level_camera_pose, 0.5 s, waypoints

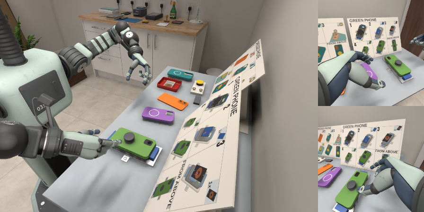R -129 348 294, 34 60 73, 90 1 -43, 41, tips 13 2 104, 13 76 105, 5 36 62, -9 34 55. L -80 333 580, -28 67 -69, -92 1 38, 64, tips 12 -1 104, 20 -77 105, 6 -77 105, -9 -34 55. Base. Camera 497, 2 62 78, 100 -3 0
R468587323534560573590501457041t500500500i500500500m500500500r500500500 L480583395472567431408501538064t500500500i500500500m500500500r500500500 B500500500

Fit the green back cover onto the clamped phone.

R466581319534560573590501457041t500499500i500499500 Li500499500m500499500r500500499
